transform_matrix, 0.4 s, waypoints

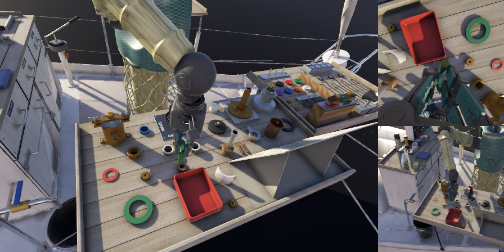R 841 -270 191, 1 -1 -100, -61 -79 0, 13. Base. Camera 1131 -471 629, -57 41 -71, 48 87 12
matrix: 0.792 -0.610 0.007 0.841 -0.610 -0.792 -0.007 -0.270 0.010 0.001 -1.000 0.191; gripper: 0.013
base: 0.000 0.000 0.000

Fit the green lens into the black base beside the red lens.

matrix: 0.595 -0.803 -0.005 0.714 -0.803 -0.595 -0.001 -0.200 -0.002 0.004 -1.000 0.192; gripper: 0.009
